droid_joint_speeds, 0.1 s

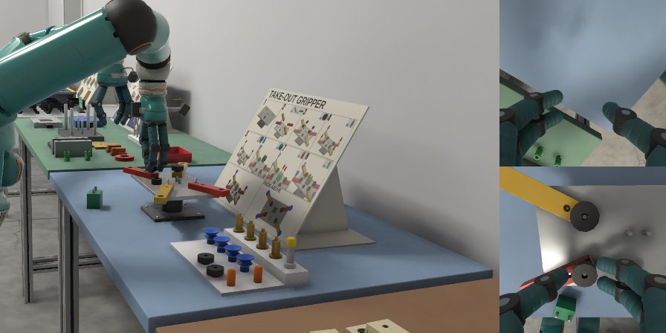R joints 146 46 -97 101 119 -77 158, 450 2 952, 0 1 -100, 19 -98 0, 29, tips 0 -24 145, 12 23 146, -12 23 146. L joints 134 104 -81 121 -64 101 -94, 392 335 1005, 0 0 -100, -78 -63 0, 41, tips 0 30 145, 12 -29 146, -12 -29 146. Torso joints 367. Base. Camera 250 -1367 1217, 29 94 -19, 96 -29 5

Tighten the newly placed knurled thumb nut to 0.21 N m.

[-0.26, 0.03, 0.35, 0.02, -0.20, -0.22, -1.76, 0.76, 0.000, 0.000, 0.000, 0.000, 0.000, 0.000, 0.000, 0.000, 0.000, 0.00, 0.00, 0.00, 0.00, 0.00, 0.00, 0.00, 0.67, 0.000, 0.000, 0.000, 0.000, 0.000, 0.000, 0.000, 0.000, 0.000, 0.000, 0.000, 0.000, 0.00]
